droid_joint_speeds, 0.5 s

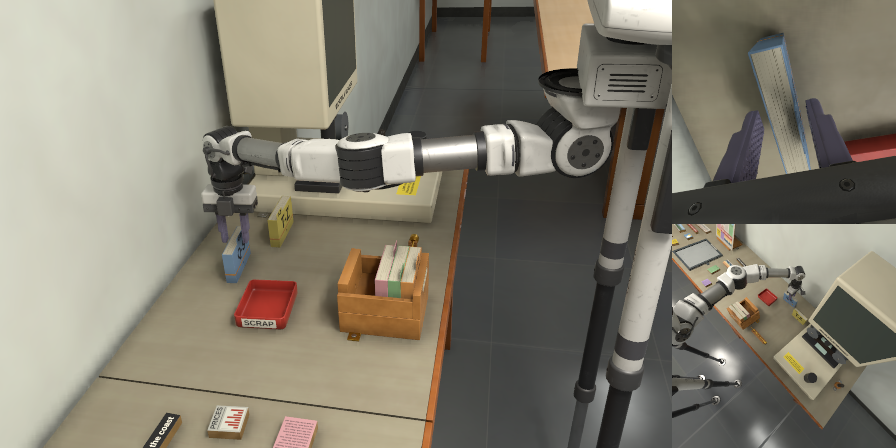R joints -20 87 97 48 88 83 55, 925 -40 80, 1 1 -100, -99 -12 -1, 38. Torso joints 685. Base. Camera 343 1105 821, 25 -83 -50, -97 -25 -6

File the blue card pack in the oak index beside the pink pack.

[-0.01, 0.01, 0.00, 0.02, 0.00, 0.00, -0.01, 1.00, 0.000, 0.000, 0.000, 0.000]
